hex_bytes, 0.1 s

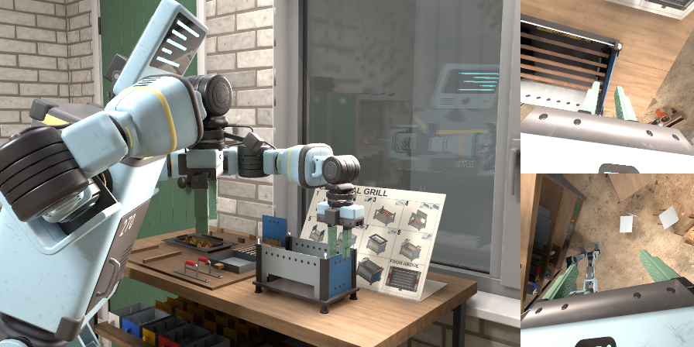R -91 177 882, 1 100 0, -3 0 -100, 110. L 198 342 1285, 0 100 1, 74 1 -68, 28. Base. Camera 482, 0 11 99, 100 0 0

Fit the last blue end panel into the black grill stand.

800800800800800800000833760772800800793BE8800800800
